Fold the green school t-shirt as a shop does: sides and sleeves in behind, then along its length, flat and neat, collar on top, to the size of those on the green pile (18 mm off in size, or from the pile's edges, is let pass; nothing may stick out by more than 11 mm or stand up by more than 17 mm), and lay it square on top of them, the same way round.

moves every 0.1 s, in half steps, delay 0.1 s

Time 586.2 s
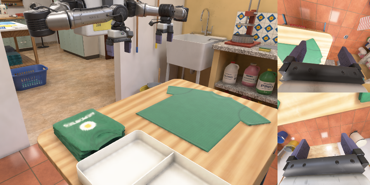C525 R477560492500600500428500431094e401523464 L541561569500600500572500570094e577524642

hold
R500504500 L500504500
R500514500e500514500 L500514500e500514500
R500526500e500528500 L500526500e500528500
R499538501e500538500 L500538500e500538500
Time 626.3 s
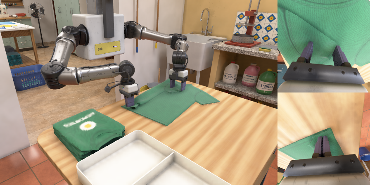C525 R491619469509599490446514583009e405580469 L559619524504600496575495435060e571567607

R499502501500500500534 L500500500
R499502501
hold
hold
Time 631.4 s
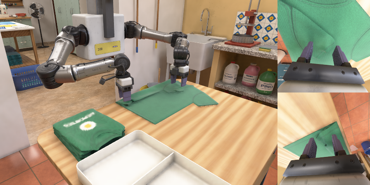C525 R486611474509600496461507592047e401580468 L560610522502600498571497429060e570563604

R523478478507510495500 L515478481501494501500
R527480473508510494500 L520480478500494500500
R530486470508510494500 L523484475500494500500
R534488468507510495500 L523488472501494501500
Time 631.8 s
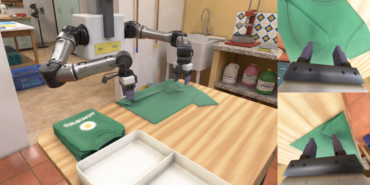C525 R492607468513599501469503595047e405579468 L565606517501600498574498433060e569561600

R535490467505508494500 L523492472501494501500
R534494468504506496500 L523494472500494500500
R526498475503506497500 L520496478500496500500
R520498483503504497500 L513498485
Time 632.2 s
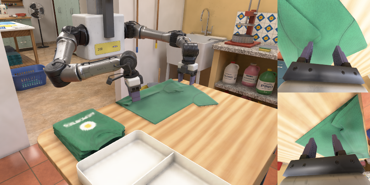C525 R498606462515599504473501596047e412578468 L569605512500600499576499435060e566560594

R511500491 L507500493500498500500
hold
hold
R500500500
hold
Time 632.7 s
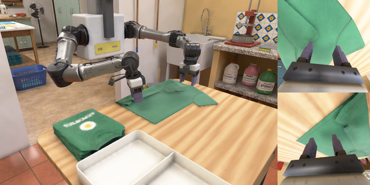C525 R500606461516599504473500596047e413578469 L570605511500600499577499436060e565560593

R504500501 L504500504 B500500499
R512500505e508492500 L508500510 B500499496
R516500509500498500500 L512500516500498500500 B500498493
R522500511500496500500 L515500519500496500500 B500497491
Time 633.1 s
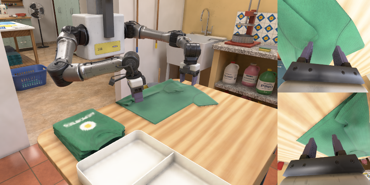C525 R500605461516599504474500597047e413577469 L570605511500600499576499435060e566560593

R527500515500496500500 L519500524500494500500 B500497489
R534500519500494500500 L524500534500494500500e518496531 B500496486
R539500522500494500500 L527500539500494500500e520496538 B500495484
R542500525500492500500 L531500541500492500500e521496541 B500495482
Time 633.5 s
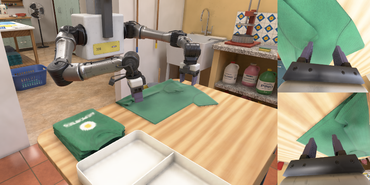C525 R500606461516599504474500597047e413577470 L570605511501600499577499436060e568559593

R545500524500492500500 L532500544500492500500 B501495481
R550500527500492500500 L536500548500492500500 B501494479
R554500531500492500500 L540500550500492500500 B500493478
R551500532500490500500 L536500552502492501500 B500493477
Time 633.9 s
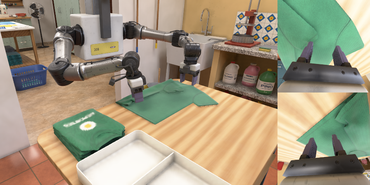C525 R500605461516599504474500597047e413577471 L570605511501600499577499436060e570559593

R551500531500490500500 L535502554502490501500 B501494477
R556500531500492500500 L538500555500490500500 B501494477
R558498531500492500500 L541498554500492500500 B501494477
R551500532500490500500e546490513 L537500554500492500500e519494552 B501494478
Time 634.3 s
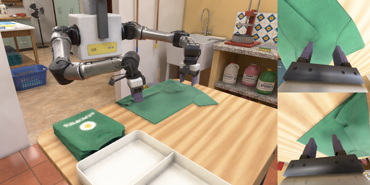C525 R500605461516599504474500597047e414576474 L570605511500600499576499436060e572560593

R547502531500490500500 L533502550500492500500e517494553 B501494479
R546500529500492500500 L531500546500492500500e515496546 B502494480
R545498526500494500500 L531500543500492500500 B501495481
R540498522500494500500 L531500540500492500500 B501495482
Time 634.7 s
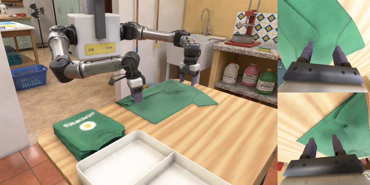C525 R500605461516599504474500597047e414575476 L570605511501600499576499435060e573559593

R533502524501494498500 L524502540500494500500 B501496484
R529502517499494497500 L520500531500496500500 B501497487
R524500514500496500500 L515498523500496500500 B501497490
R522500510 L515498519500496500500 B501498492
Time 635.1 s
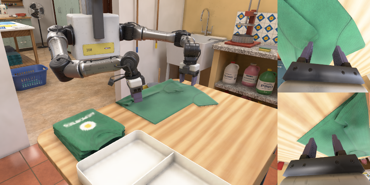C525 R500606461516599505474500597047e414574477 L570605511501600499576499435060e574559593

R512500508500498500500 L509500513 B500499494
R506500505 L506502507
hold
L500500500
